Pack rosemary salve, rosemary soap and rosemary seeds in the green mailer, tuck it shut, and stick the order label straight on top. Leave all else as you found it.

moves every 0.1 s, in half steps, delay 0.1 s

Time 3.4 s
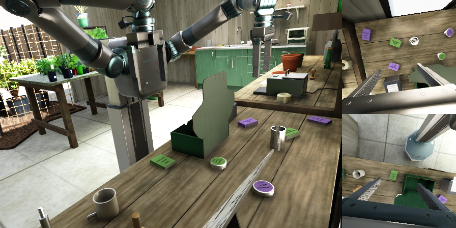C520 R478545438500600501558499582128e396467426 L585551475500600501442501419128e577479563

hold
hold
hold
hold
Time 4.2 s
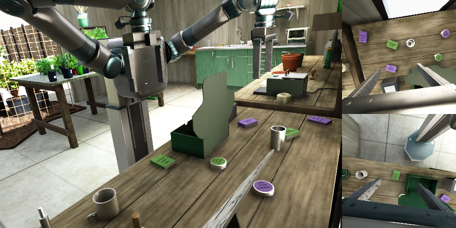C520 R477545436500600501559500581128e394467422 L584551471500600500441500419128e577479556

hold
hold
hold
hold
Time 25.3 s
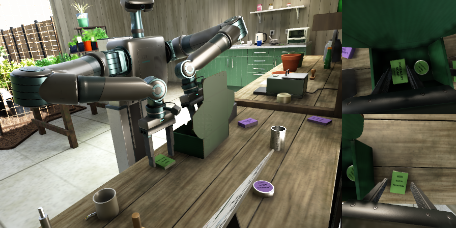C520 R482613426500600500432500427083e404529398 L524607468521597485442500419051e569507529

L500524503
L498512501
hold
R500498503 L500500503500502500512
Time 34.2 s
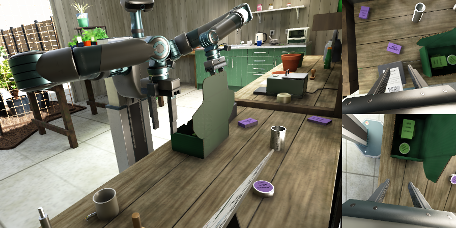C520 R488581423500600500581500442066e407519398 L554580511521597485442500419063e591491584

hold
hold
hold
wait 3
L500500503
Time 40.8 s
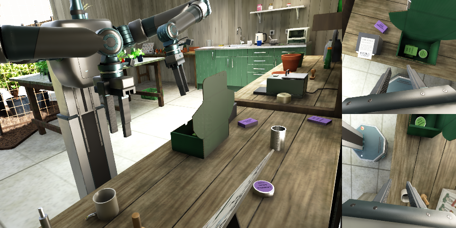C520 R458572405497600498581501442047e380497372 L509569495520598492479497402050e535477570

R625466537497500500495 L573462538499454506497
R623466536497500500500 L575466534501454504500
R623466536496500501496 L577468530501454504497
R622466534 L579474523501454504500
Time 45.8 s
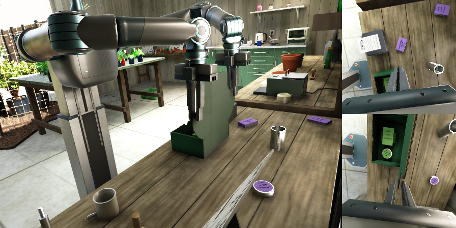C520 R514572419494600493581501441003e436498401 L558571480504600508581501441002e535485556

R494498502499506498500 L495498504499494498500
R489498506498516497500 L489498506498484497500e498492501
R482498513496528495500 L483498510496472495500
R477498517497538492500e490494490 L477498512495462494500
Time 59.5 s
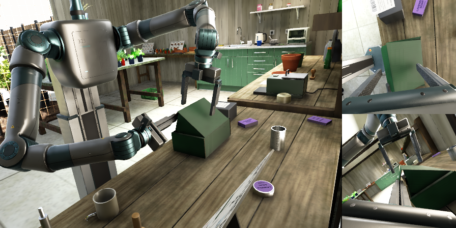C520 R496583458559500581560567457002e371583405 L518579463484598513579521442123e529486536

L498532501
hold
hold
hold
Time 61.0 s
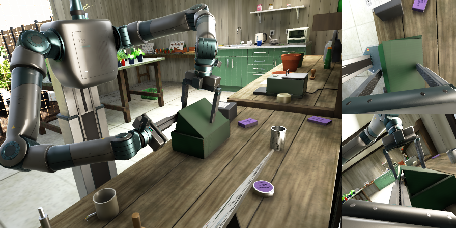C520 R497583458559500580561565455002e372584405 L518586463484598512579520442123e530490535

hold
hold
R495500496
R478500474
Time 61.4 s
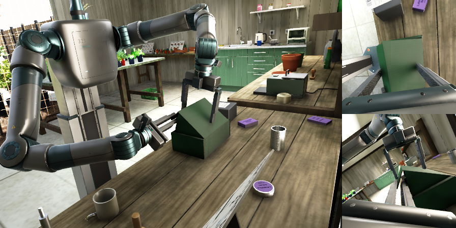C520 R497583458559500581562565455014e372584405 L518586463484598512579520442124e530490535

R460500450
R451498437
R454498442
R470498463 L502502499498500497500
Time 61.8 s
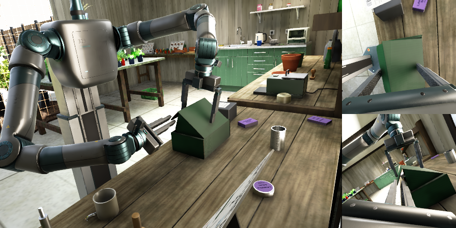C520 R492583451559500581562565455014e367582403 L518586463484598512579520442124e530490535

L503504498496500495493
L508506497494500492500
L508506497494500492488e499496498
L508508497494500492500e498494497
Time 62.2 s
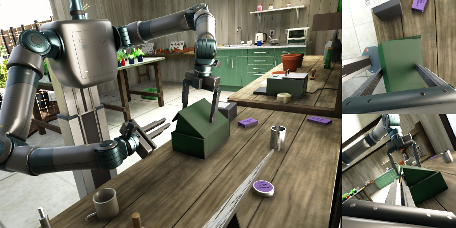C520 R488583446559500581562564455014e364581401 L518586462486598510580517442117e530490535

L508508497493500490491
L509508496493500490500
L506508498494500492491
L504510499493500490500
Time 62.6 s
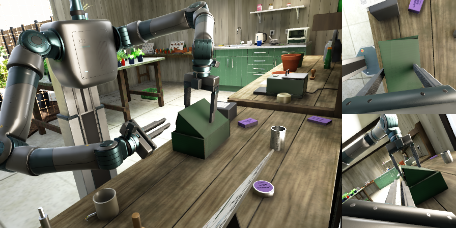C520 R488583446559500581562564455014e364581401 L520588461492599506580510441094e530487536

L501512502492500489500
L499518506490500487500
L498520507489500486500
L496524508489500486500
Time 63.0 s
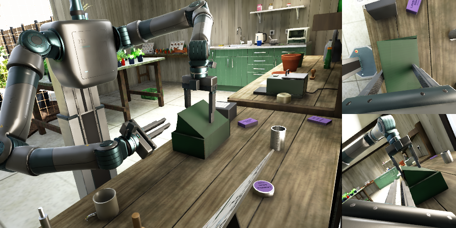C520 R488583446559500581562564455014e364581401 L520589461498600502581503441093e530486537

L495522506490500487503
L493520508496500495500
L492514509502500503505
R500498500 L492512509
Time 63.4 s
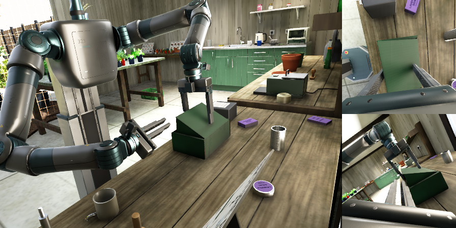C520 R488583446559500581562564455014e364581401 L520591461507600495581492442097e530485538

L492512509506500508500
hold
L493510508505500506517
R500498503
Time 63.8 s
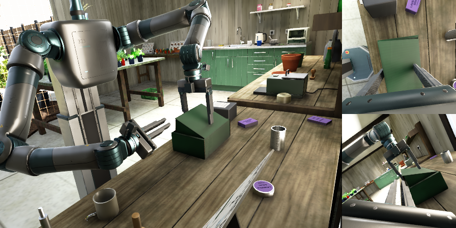C520 R488583446559500581562564455014e364581401 L519592462505600496581493441101e530485538

L498500504
L498480504504500505500
L498456504
L498430504504500505500
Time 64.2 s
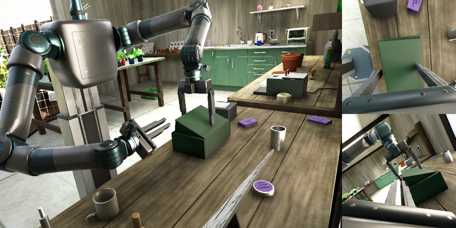C520 R488583446559500581562565455014e364581401 L519592462504600498581496441118e530485538

L496418505e493458508
L496426505502500503500e493462508
L497442502502500503500e494470505
L498466501
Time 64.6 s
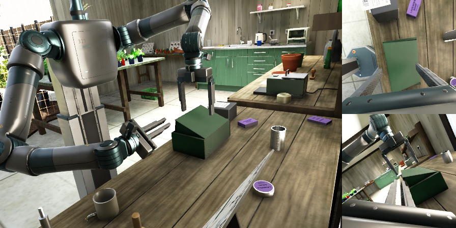C520 R488583446559500581562564455014e364581401 L518580463501600499581498441118e529479541

L500484503501500502460
L498498504500500500460
L495502506500500500460
L493504508500500500460
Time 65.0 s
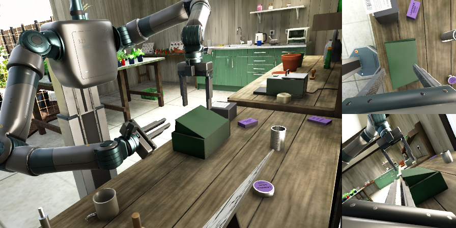C520 R488583446559500581562565455014e364581401 L518576462500600500581500441083e529476541

L493504508500500500460
L495504506500500500460
L496502505500500500465
hold
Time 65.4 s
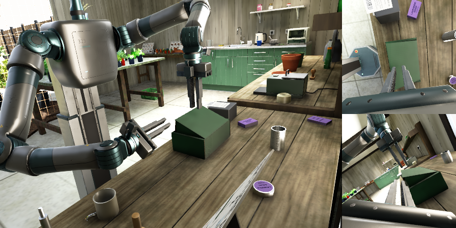C520 R488583446559500581562564455014e364581401 L517577463500600500581500441006e529477541

hold
hold
L498498501
hold
L500498503
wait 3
L495520506
L490542507500502500500
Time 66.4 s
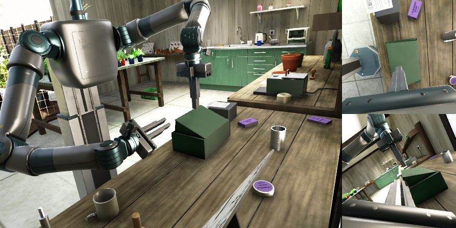C520 R488583446559500581562565455014e364581401 L517577463500600500581500441000e529477541

L486558511
L486560511
L486558511
L490552510
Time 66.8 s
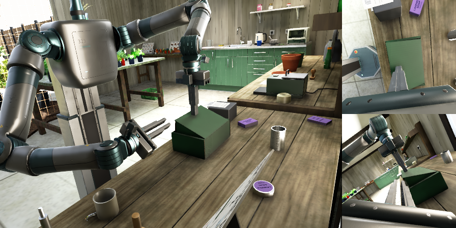C520 R488583446559500581562565455014e364581401 L515585465500600500580500441000e530481540

L493542508
L496530505
L497524502
L497520502
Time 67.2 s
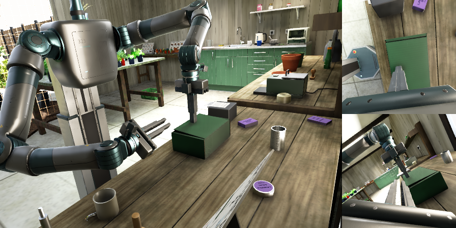C520 R488583446559500581562565455014e364581401 L514593465500600500580500441000e531486539

hold
L498506504
hold
hold
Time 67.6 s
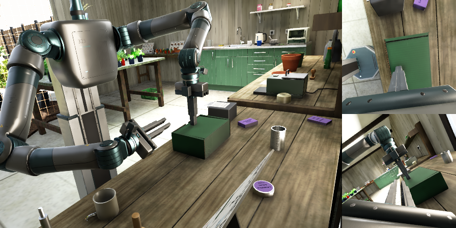C520 R488583446559500581562564455014e364581401 L514596466500600500581500441000e531488539

R511498504490500507500 L497484502498494507500e502494509
R523496508481502514497 L494464502494486512510
R537492510473502520500 L494446505491476519507
R542494513467502527500 L492440513488470524497
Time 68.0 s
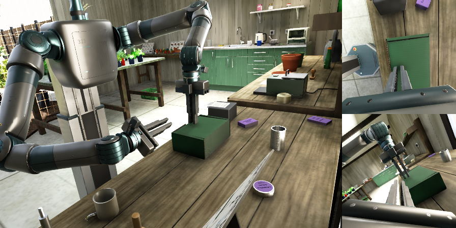C520 R491583446559508580558564451011e365579399 L514592465496600498583502445009e531486540

R546492516464502529500 L491450529487466527500
R547492513463502530500 L492462543487464530504
R547492513461502529500 L492474553487466530500
R546492511461502529503 L490482557487466530500
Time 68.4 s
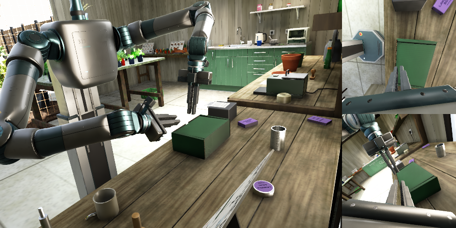C520 R499582448556534576547562437011e375566390 L512584470482598489592513462008e535485554

R544492510461502529500 L491488559486466528500
R543490508463504530495 L491492559486464528504
R543490508463504530500 L491494559487464530500
R542490506463504530500 L493494558487466530503
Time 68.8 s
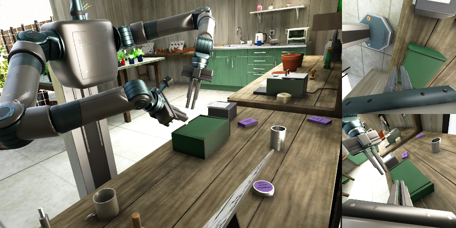C520 R507581450549559564536554424007e390551385 L511582480470592475595526480012e537490574

R542488506463502527500 L493496558487466530500e492534610
R542488506463502527500 L494498556487466530500
R542486506461502529500 L494498556489466528500
R541486505463502530503 L496498555487466527504
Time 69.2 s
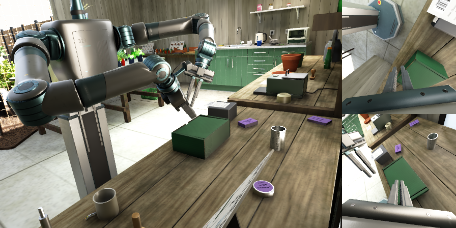C520 R516579451536581546526539412007e413534388 L510582491460582459590544499015e535497599

R541486505463502530503 L499500556486464528500
R540486503463504530490 L502500556486464528500
R538484504461502529500 L503502555487464530500
R538482504463502527500 L503502555487466530504
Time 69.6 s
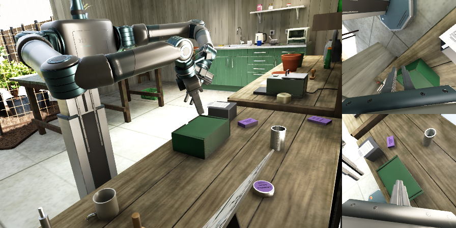C520 R523577452520594527519523405000e432521399 L511582501457571444580559514019e529504618

R537482503463502527500 L505504554486466528500
R536482501465502526500 L508504554487466527503
R531484502469502523500 L512506553487464527500
R521486502476502518500 L514508552487466527500
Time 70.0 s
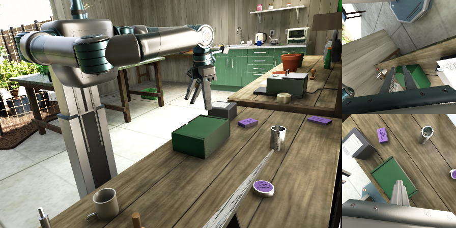C520 R529575453506599509516508402000e445512411 L512583509459561432567571523026e523509630

R510490500484502509500 L514510552486466528500
L517510550486464528504
L518510551487464530500
R497498500 L521510552487464527500
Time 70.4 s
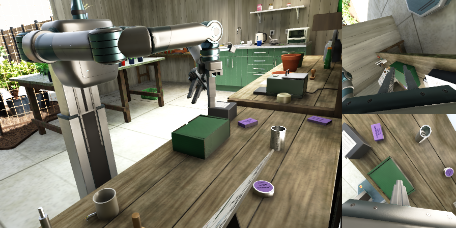C520 R532574453500600500515500401000e452508421 L516585518465548419548583529030e514513642

L524510552487466527500
L526510553487466527504
L528508551486464528500
L530508550486464528503
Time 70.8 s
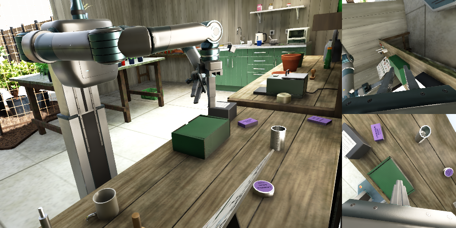C520 R532574453500600500515500401000e452508421 L520587528476537410527591530034e506514650

L532508551486464528500
L537508550487464527500
L538508549487464527500
L540508547487464527504
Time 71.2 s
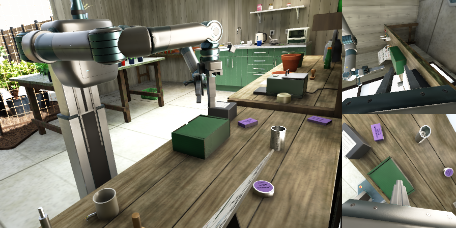C520 R532574453500600500515500401000e452508421 L526589536491526404505596526037e501513655

L542506546486466528500
L540506545487468527500
L533506535491472522500
L523506525493480515500
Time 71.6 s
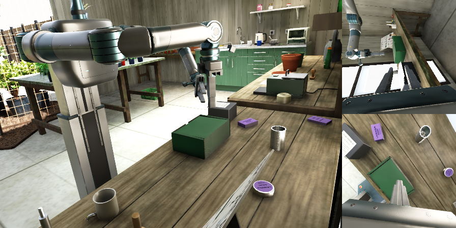C520 R532574453500600500515500401000e452508421 L534591545507519402484597517041e499513656

L512502513496488508500
hold
hold
hold
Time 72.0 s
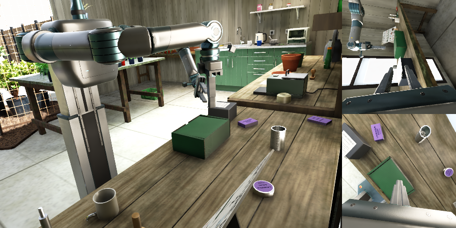C520 R532574453500600500515500401000e452508421 L536592547513517402478597514041e499513657

hold
hold
R496498498 L496498498
R495498496 L495496496
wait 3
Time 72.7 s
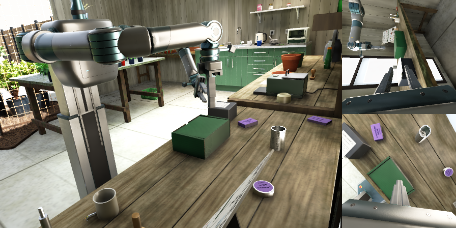C520 R532574452500600500515500401000e452508421 L536591547513517402478597514041e499513657

hold
L502502479
L507506455
L509506441
L508506444
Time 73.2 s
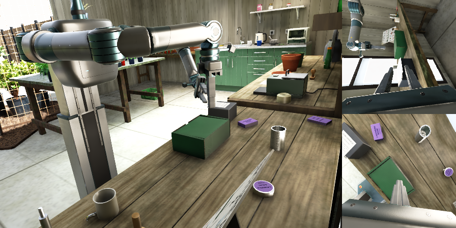C520 R532574453500600500515500401000e452508421 L537592542513517402478597514041e502515654

L506506451
R496498501 L503504458500500500500
L501502472
hold
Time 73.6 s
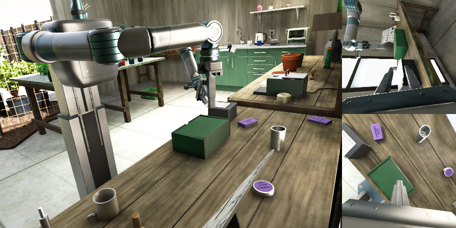C520 R532574452500600500515500401000e452508421 L538593535513517402478597514041e504518651

hold
hold
L496498498500500500460
hold
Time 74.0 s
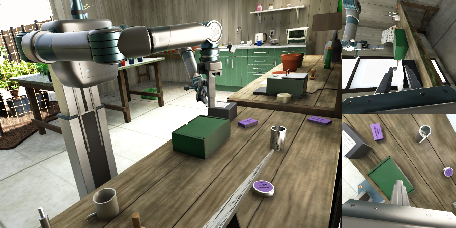C520 R532574453500600500515500401000e452508421 L539594533513517402478597514041e505519650

hold
hold
L497494500
L500480500
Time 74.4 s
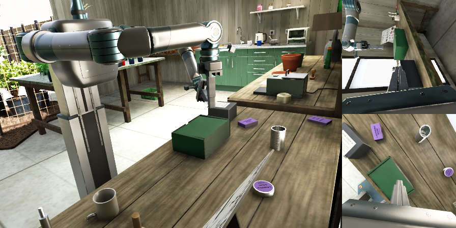C520 R532574452500600500515500401000e452508421 L539594533513517402478597514000e505519650

L503462498
L505450496
L505446496
L503446498
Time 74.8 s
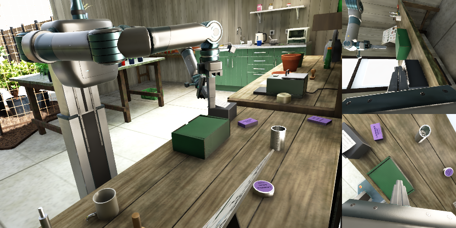C520 R532574452500600500515500401000e452508421 L540588532512517402478597514000e504517652

L502446496
L498456487
L489468471500502500500
L474480445
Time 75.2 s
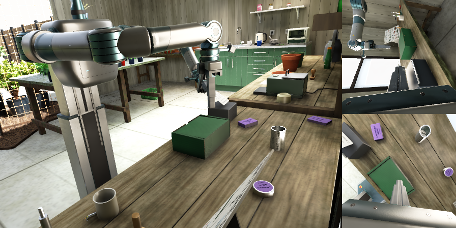C520 R532574453500600500515500401000e452508421 L540580531513517402478597514000e501513655

L463484420500504500500
L453488400e542530456
L450490388499504498500e550540443
L451492380499504498500e554546435
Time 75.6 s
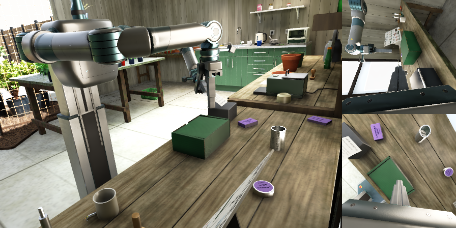C520 R532574452500600500515500401000e452508421 L534578517511517402478597514000e505516651

L454496377500504500500e554554425
L457498378500504500500
L458498377500504500500
L457496378500504500500e551552405
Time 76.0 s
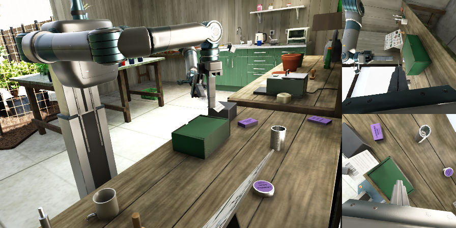C520 R532574452500600500515500401000e452508421 L526577493508516402479597514000e516527635

L455494379500504500500e558532393
L452492384e562510385
L452492391502504499500e558498380
L461496414e543496401
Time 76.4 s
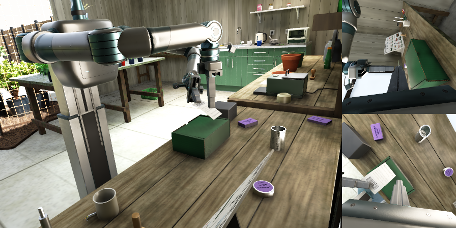C520 R532574452500600500515500401000e452508421 L520576475506516401479597514000e524531621

L472500439e529498429
L483502467
hold
L496498498
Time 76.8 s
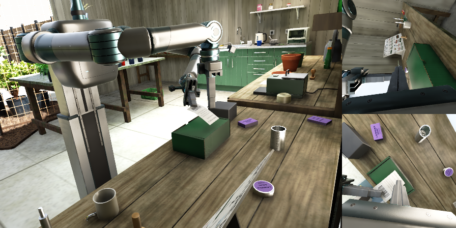C520 R532574452500600500515500401000e452508421 L516577465505516401479597515000e530531607

hold
hold
L494518499
R496502501 L493538500
R491524504 L491548502
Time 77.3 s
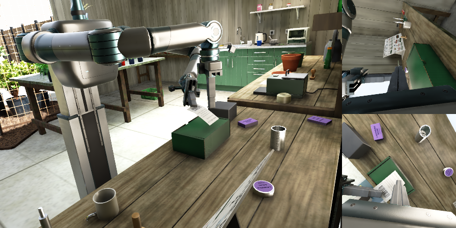C520 R532574452500600500515500401000e452508421 L515577465505516401479597515000e530531607

R487548510 L491542504
R487564510 L491536504
R489564508500498500500 L489534506
R492562503 L488532507
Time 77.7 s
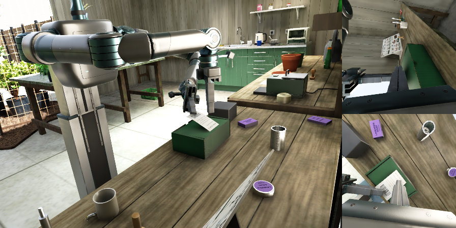C520 R531581454500600500515500401000e452512420 L514585465505516401479597515000e528537607

R494556502 L488528507
R496548501 L491518504
R496538501
R497528500
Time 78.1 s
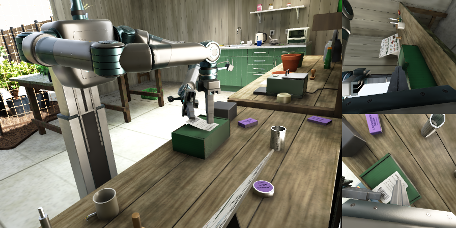C520 R530591454500600500515500401000e451518421 L513591467505516401479597515000e527541607

R497522500
hold
hold
L496500501
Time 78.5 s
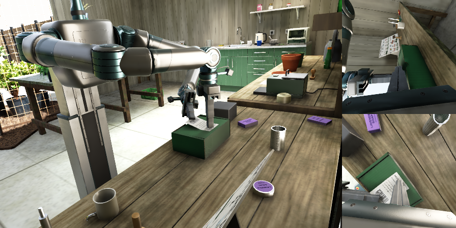C520 R530595454500600500516500401000e451520422 L513591467505516401479597515000e527541607

hold
hold
L496498501500502500512
hold
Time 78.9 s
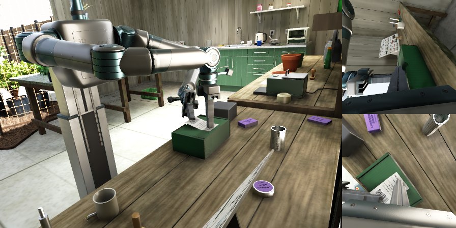C520 R530595454500600500516500401000e451520422 L513591467505516401479597515000e527541607

hold
hold
L497498502
L497496522
